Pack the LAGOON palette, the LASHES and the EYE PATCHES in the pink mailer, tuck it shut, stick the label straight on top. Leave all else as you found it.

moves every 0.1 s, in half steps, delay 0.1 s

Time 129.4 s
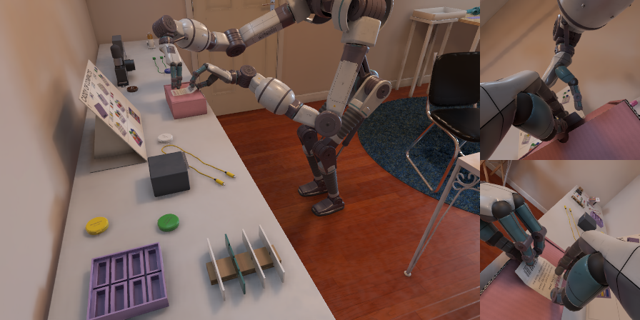C534 R427627594493600494533497406026t522535653i529581654m506581654e489608699 L444628602419550470547587517000t522449653i529433654m506433654e596666571

R502528501
R499522502
hold
R498518499t500499501i501499500
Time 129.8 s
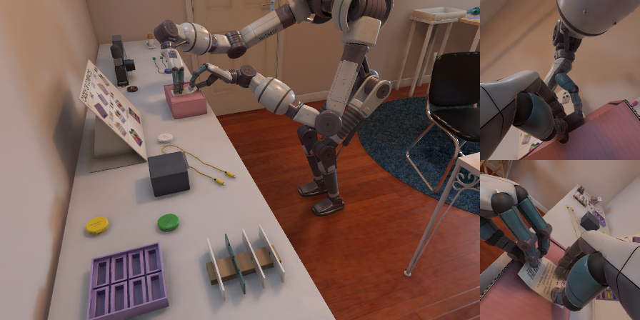C534 R427630594493600494533497406025t521536653i529582654m506581654e490609699 L444628602419550470546587517000t522449653i529433654m506433654e596666571

hold
Rt500498501
R497518501
hold
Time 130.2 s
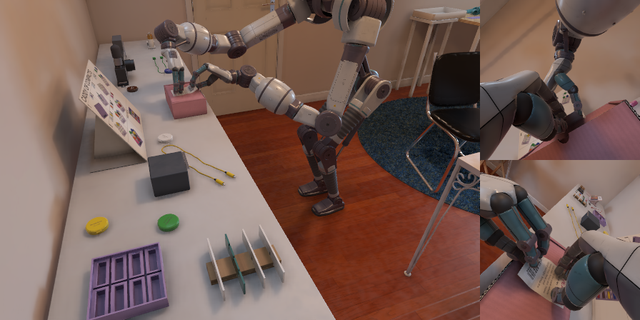C534 R427630594492600495533497406025t521535653i530581654m506581654e490609699 L444628602419550470546587517000t522449653i529433654m506433654e596666571

R491518500 Lt501496499i500504499m500502499
R483516497 L498500499t499500500i500501500m500501500
R476514493 Lt500501500i500499500m500499500
R471514490t497497501
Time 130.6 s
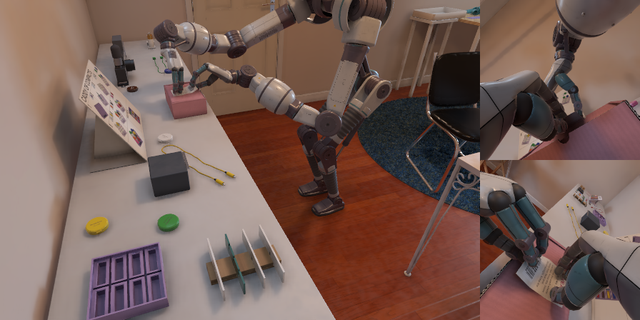C534 R426630594493600495533498406024t525536653i530581654m506581654e489608697 L445628602419549470546587517000t522450653i530433655m506433654e596666571

R468512491t495497501 Lt500501500i500499500m500498500
R470512492t494496501 Li500498500m500498500
R476512493t493496501 Lt500505500i500495500m500495500
R486514497 Lt499507500i500495500m500495500
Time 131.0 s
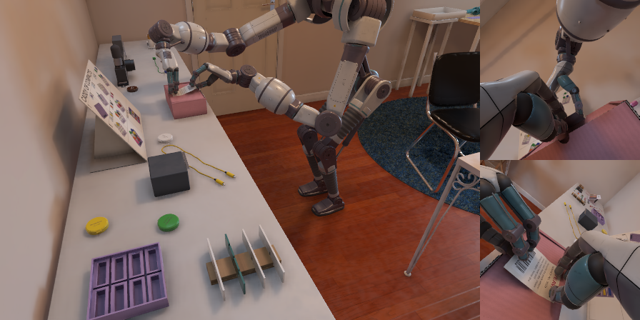C534 R421630592493600495533497406025t525536653i530581654m506581654e488604693 L444628602419550470546587517001t522452653i530431654m506431654e596666571

R493516501t493496500 Lt499508500
R495518502t493496500 Lt499506499m500498500
Rt493495500 Lt499505500i500499500
Rt493495500 L503502502
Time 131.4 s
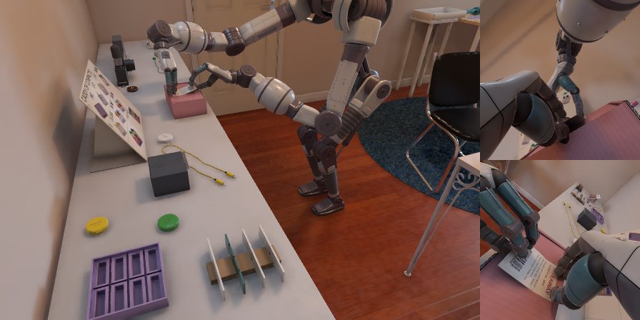C534 R420630591493600495533498406024t523536653i530581654m506581654e488604693 L444628602419549470546587517012t522458652i530426654m506426654e596666571

R496518500t492495500 L507502504t498504501
L507502504t498504501
Rt493495501 L508502502
Rt494495501 L508504502t498504501
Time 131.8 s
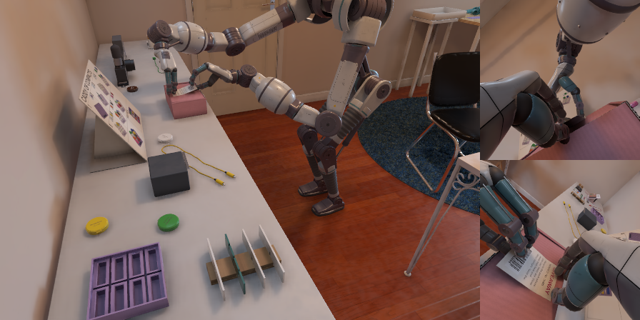C534 R420630591493600495533498406026t518534653i530581654m506581654e488604693 L445627603418549470546587517013t522459653i530426654m506426654e597666571

Rt498496501i499501500 L508504502t498504501
L503504502
Rt499497501 L502504501t499503501
Rt500497501 L503504502
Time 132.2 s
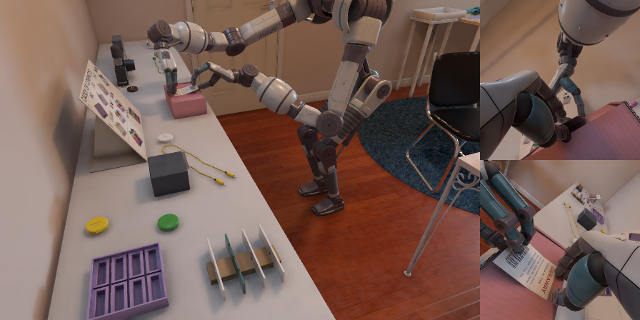C534 R420630591492600495533498406027t518534653i530581654m506581654e488604693 L447627603418549470546587517013t521459653i530426654m506426654e598667571

Rt500497501 L503504502
Rt500497501 L505504503
Rt500497501 L505504503t500503501
Rt501497500 L507504504
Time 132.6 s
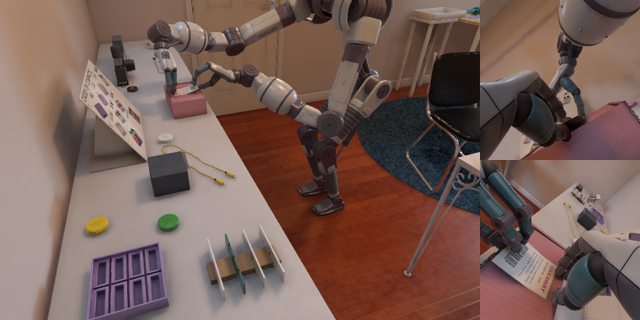C534 R420630591492600495533498406026t519535653i529581654m506581654e488604693 L448627604418549470546587517013t520459653i530426654m506426654e599667571

L503504502
L506504501
Rt502497501 L510502503
L511502504
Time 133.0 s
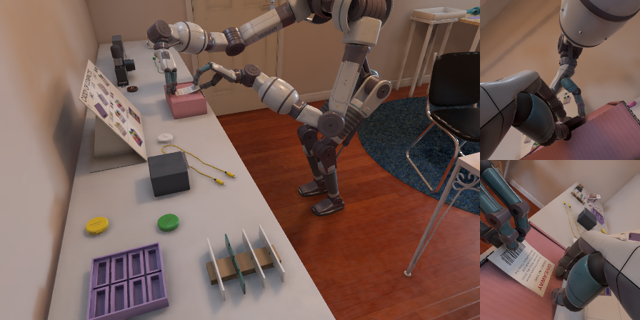C534 R420630591492600495533498406026t520534653i529581654m506581654e488604693 L450628604418549470546587517012t521458653i530426654m506426654e600667571

Rt502497501 L509502505
hold
Rt501497501 L503500502t499505500
L503500502
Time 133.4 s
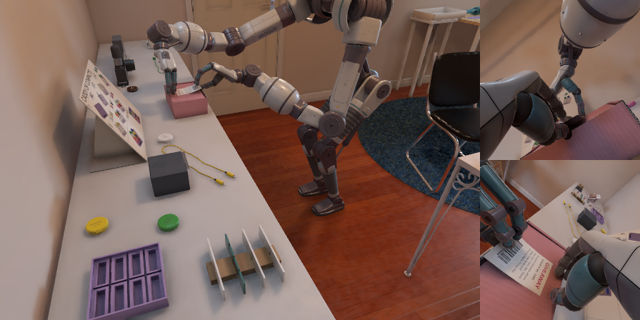C534 R420630591492600495533498406026t521535653i529581654m506581654e488604693 L450628604418549470546587517011t522457653i530426654m506426654e601668572

hold
Lt499506501
R499510502 L511498504t499510501i500496500m500496500e504500498
R503494502t500496502 L533492512t499515501i500492500m500492500e517502498
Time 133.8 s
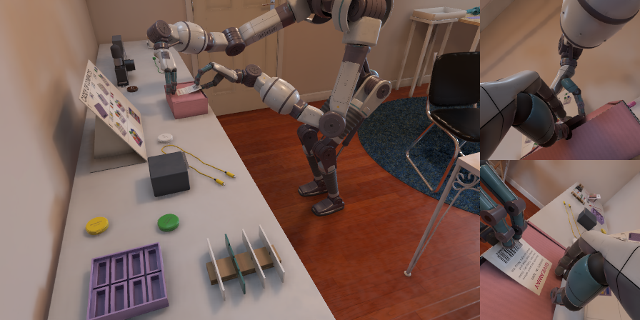C534 R420630591493600495533498406026t523535653i529581654m506581654e488604693 L451628605418549470546587517013t523459653i530425654m506425654e602668571

R517486507 L549484503503500495500t498520500i500490500m500490500e526502490
R538488514t499499500 L558474475504500489500t498522500i500489500m500489500e528496470
R546502517t499503499 L558466443505500482500t498520499i500492500m500492500e524486445
R534520510 L559462421507500479500t498515499e519476421
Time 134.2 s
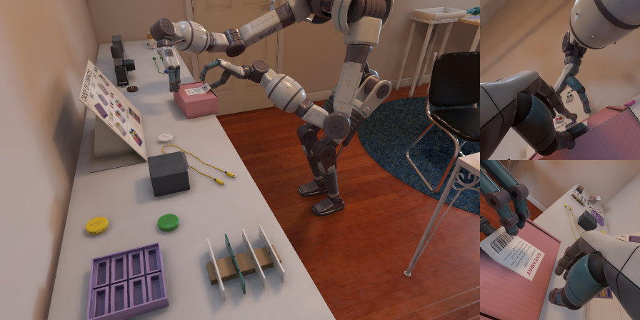C534 R426628594492600494533497406028t522532654i529581654m506581654e489608698 L462623600422555471552583519048t521480653i530412654m506412654e607667565

R520524505 L558460406509500475500t499507500e514468409
R520516505 L557458403508502474500t499501500e512460406
R526504508 L558456406508502474500t499496501e510454405
R531500511e507512525 L559456407508500474500t499493501e511448403
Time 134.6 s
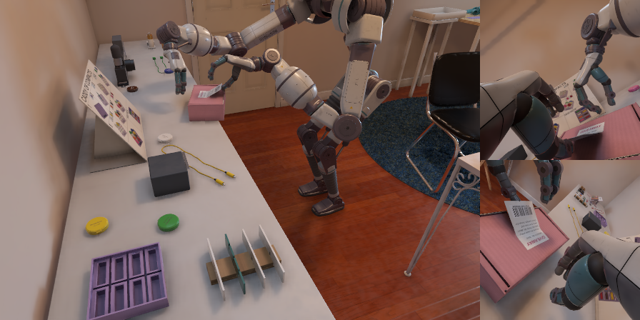C534 R431631595493600494533497406027t521534654i529581654m506581654e491612702 L475615581432570476566572523055t521486652i530410654m506410654e611659545

R533500512 L550464425507500479500t499492501
R531500511 L525478459t499492500
R532506509 Lt500493500
R528504511 Lt501494500
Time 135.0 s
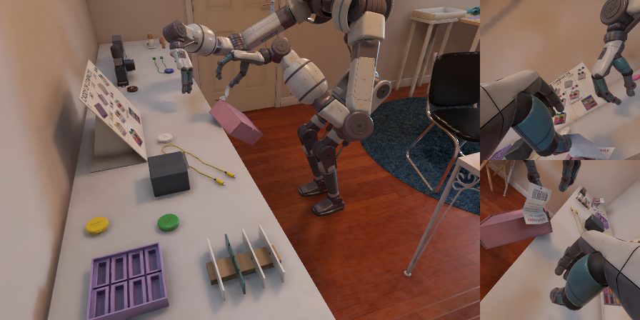C534 R438632597492600494533497406027t521534654i529581654m506581654e493616707 L482611571439576479572565525046t520476653i530410654m506410654e613653535

R530502512
R531502511 L500502500
R527490506
R512470502
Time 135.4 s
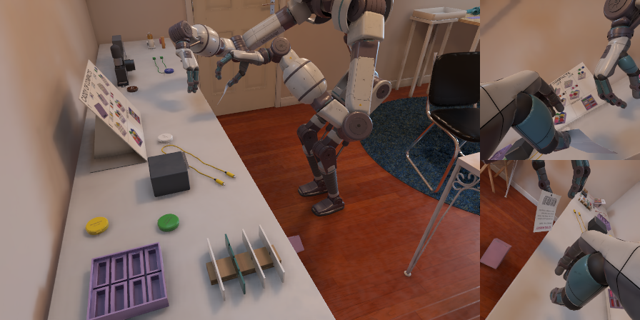C534 R443632600493600494533497406027t521534654i529581654m506581654e495618711 L482611571439576479572565525042t521473653i530410654m506410654e613653535

R500456516500500500500t500498499i500503500m500503500
R491452545498500503500t500494499i500506500m500507500 Lt501500500
R485454572496500507500t500492500i500508500m500508500
R482456589494500510500
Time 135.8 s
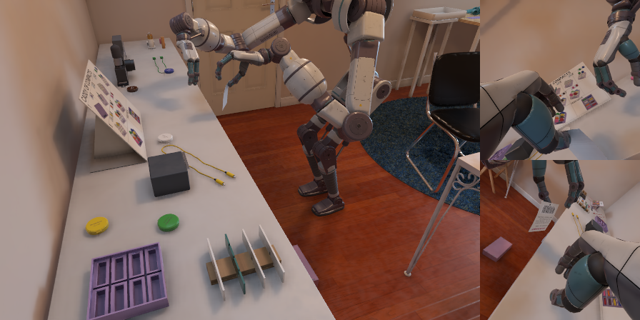C534 R442622608490599492533496406038t521529653i529587654m506588654e494615717 L482611571439576479572565525042t521473653i530410654m506410654e613653535

R480456597494502510500 Lt500501500
R481456599494500510500
R480458597494500510500 Lt500501500
R480458597495500509500 Lt500501500
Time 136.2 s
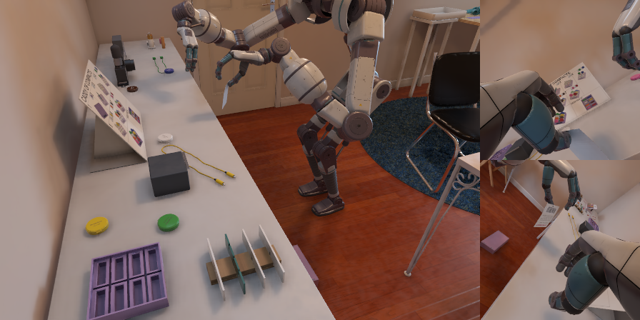C534 R437612628481597487533494406043t521526653i530590654m506590654e496614733 L482611571439576479572565525043t521473653i530410654m506410654e613653535

R479458598495502509500
R479456598494500510500
R482458598494500510500
R482458598494500510500
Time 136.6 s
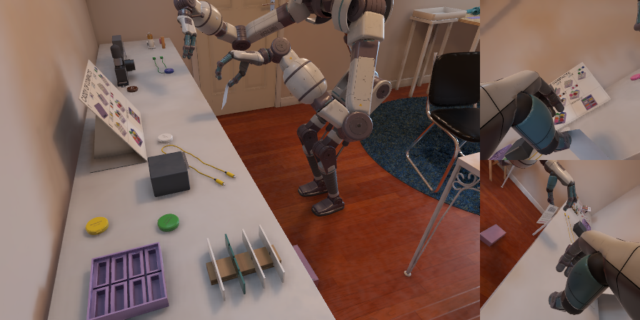C534 R432603648474595483533492406043t521526653i530590654m506590654e500611748 L482611571439576479572565525043t521474653i530410654m506410654e613653535

R483466580496502507500
R490480542
R497496510502500501500
hold
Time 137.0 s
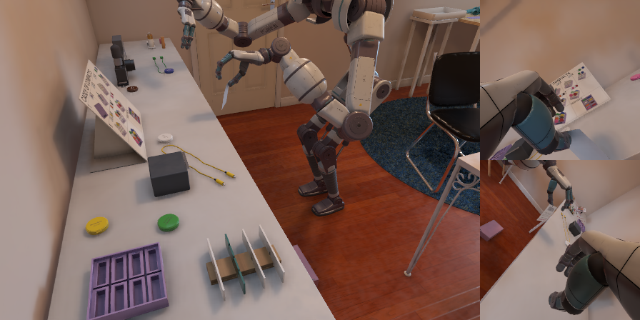C534 R430598659471594481533491406043t521526653i530590654m506590654e502609754 L482611571439576479572565525043t521474653i530410654m506410654e613653536

hold
hold
hold
Rt500493501i500509500m500504500
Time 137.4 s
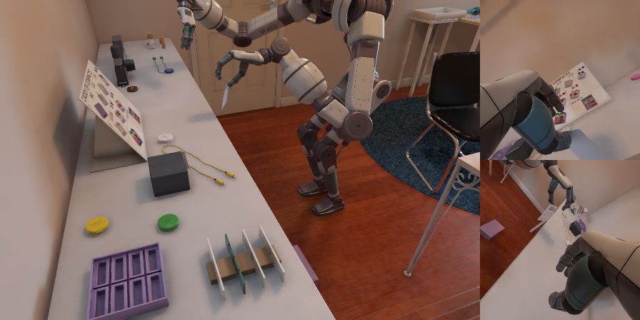C534 R430599659470594481533492406043t521526653i530590654m506590654e502609754 L482611571439576479572565525043t521474653i530410654m506410654e613653536

Rt499472501i500527498m499522499
Rt499450492i500548489m499545492
Rt500443478i500553480m500552484
Rt499460478i500535483m501541482
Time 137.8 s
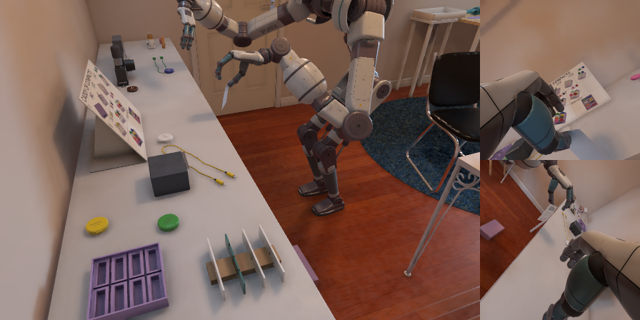C534 R430599659470594482533492406119t521477647i530639644m505634647e502609754 L482611571439576479572565525043t521474653i530410654m506410654e613653536

Rt499480485i500520487
Rt501492492i500509493m500513491
Rt502497496
hold
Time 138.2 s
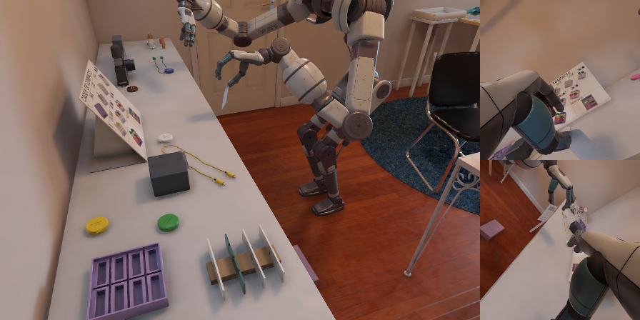C534 R430599659470594482533492406119t521456631i530659631m506659632e502609754 L482611571439576479572565525043t521474653i530410654m506410654e613653536

hold
R519506479501498498500 L493480484
R537512459503496499500 L483460470
R548516447503496499500 L479450460
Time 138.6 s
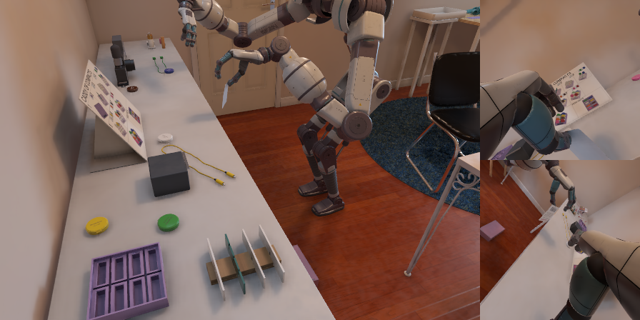C534 R433600655471594482534492406119t521455630i530660630m506660631e502610753 L480607568439576479572565525043t521474653i530410654m506410654e610651533

R547516449504496498500 L478452462501500498500
R547516449504494498500 L479450463e465468469
R546514450504494498500 L479452463e469466469
R546514450504496498500 L480452461
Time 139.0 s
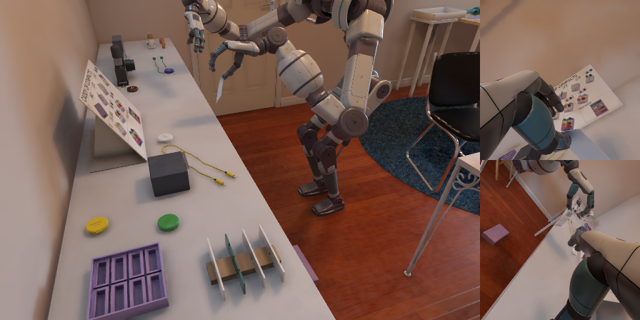C534 R444603644473595484537495407119t521455630i530660630m506660631e502613749 L476597560440577479572564525043t521474653i530410654m506410654e603645527

R547514449504496498500 L479452463
R547514449504494498500 L479452463
R546516450504494498500 L478452462
R545514449504494498500 L479452463
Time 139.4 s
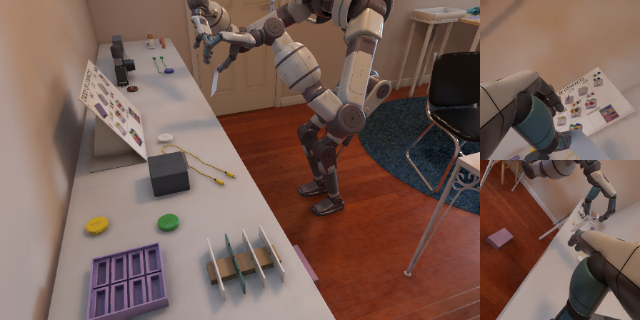C534 R454606634474596486540497409119t521455630i530660630m506660631e501615744 L472587553440577479573564525043t521474653i530410654m506410654e596638523

R546514448 L480450461
R547514449503496499500 L480450461
R549516450504494498500 L479452463e476466477
R546514450504494498500 L479452463e476464477
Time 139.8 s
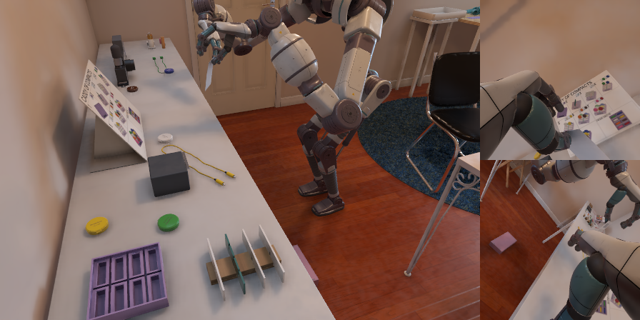C534 R464609624476596488543500410119t521455630i530660630m506660631e500617737 L467577545440577479573564525043t521474653i530410654m506410654e590631518

R544514451502496497500 L481454464
R527508469501498498500 L488472477
R510502490 L495490493
hold
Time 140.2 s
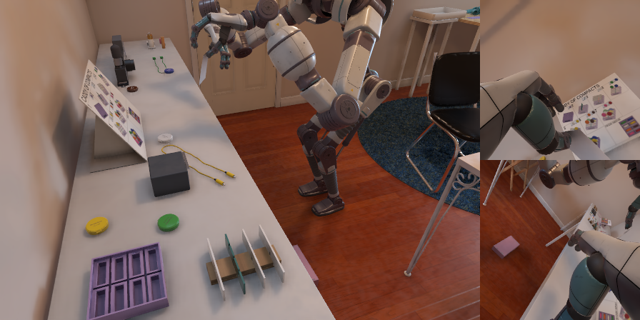C534 R470611617477597489545500411119t521455630i530660630m506660631e499619732 L465571539440577479573564525043t521474653i530410654m506410654e587627516

hold
hold
Lt500500499
hold
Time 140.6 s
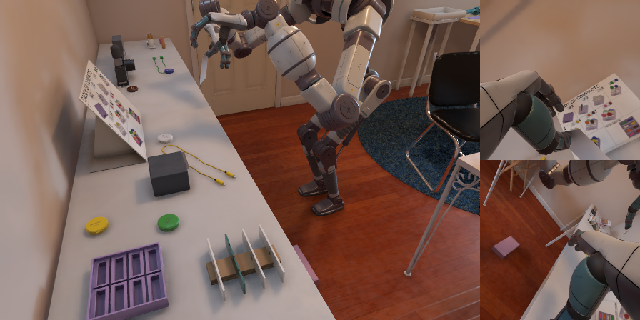C534 R470611617477597488545500411119t521455630i530660630m506660631e499619732 L465570540439577479572564525043t521474653i530410654m506410654e587627516

L500500500
R500500500 L500500500
hold
Lt500500501
hold
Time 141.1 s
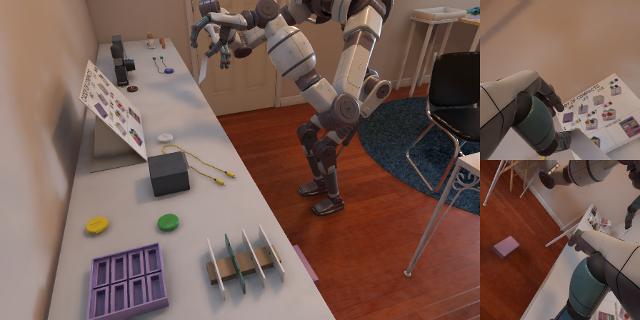C534 R470611617477597488545500411119t521455630i530660630m506660631e499619732 L465570540439577479572564525043t521474652i530410654m506410654e587627516

B500500502
B499499509
B498498518
B498497529
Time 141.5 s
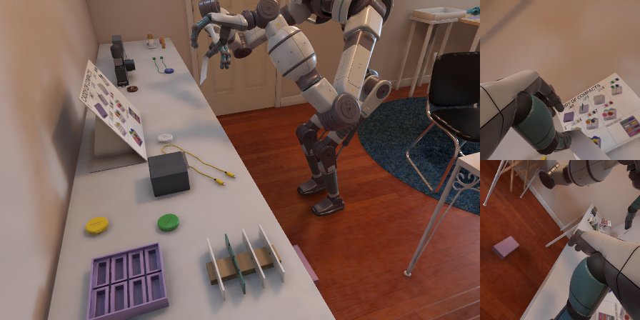C534 R471611615477597488546500411119t521455630i530660630m506660631e498619729 L467571537440577478572564527043t521474653i530410654m506410654e591627515

B497496538
B496495548
B495494556
B495494563
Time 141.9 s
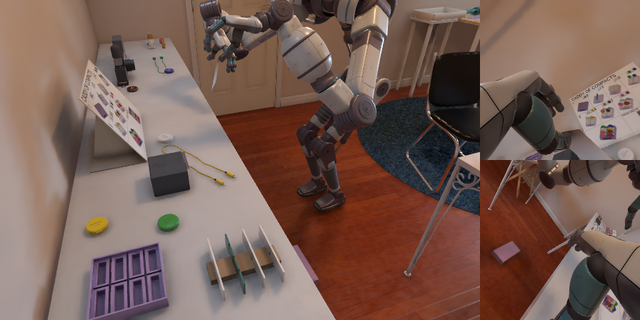C534 R478611598479597485557500418119t521455630i530660630m506660631e490619713 L483571521443577471568564535043t521474653i530410654m506410654e611627514

B494493569
B494492574
B493492578
B493492582
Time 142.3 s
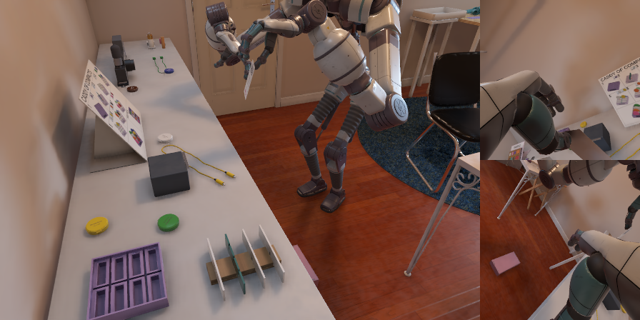C534 R495611572482597481572500431119t521455630i530660630m506660631e483619686 L516571497450577460560564548043t521474653i530410654m506410654e644627517

B493491584
B493491584
B493491583
B494492581
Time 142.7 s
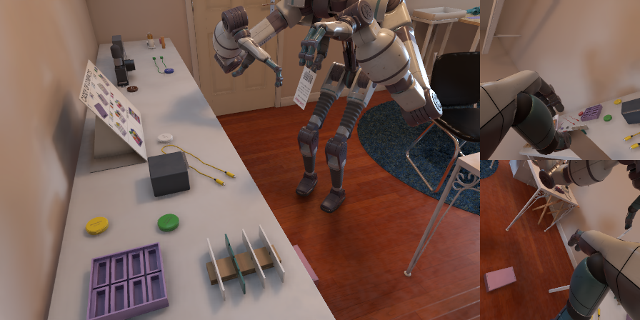C534 R522611547487597478587500450119t521455630i530660630m506660631e483619654 L560571479461577449546564561043t521474653i530410654m506410654e680627529

B494492578
B494492573
B494493568
B495494561
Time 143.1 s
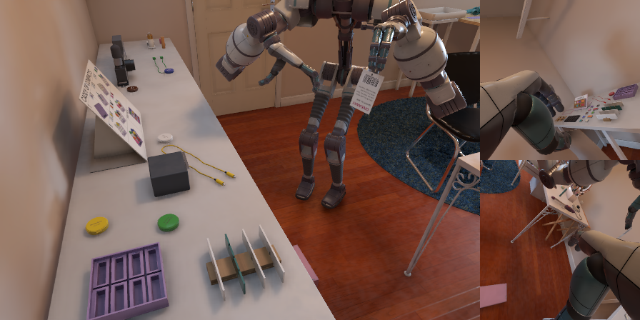C534 R547611531492597476595500468119t521455630i530660630m506660631e486619633 L598571472472577442533564569043t521474653i530410654m506410654e702627542

B495494554
B496495546
B497496537
B498498527
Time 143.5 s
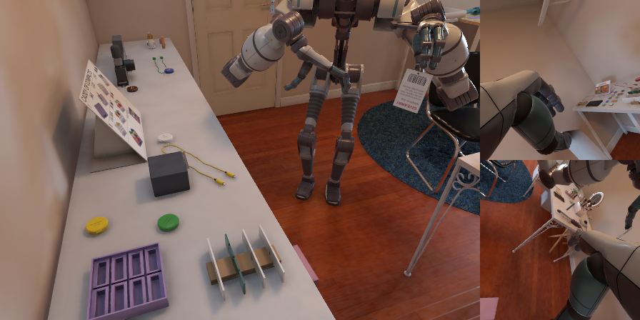C534 R572611522496597475599500486119t521455630i530660630m506660631e495619610 L632570473482577438521564574043t521474653i530410654m506410654e723627561

B499499516
B499499507
hold
hold
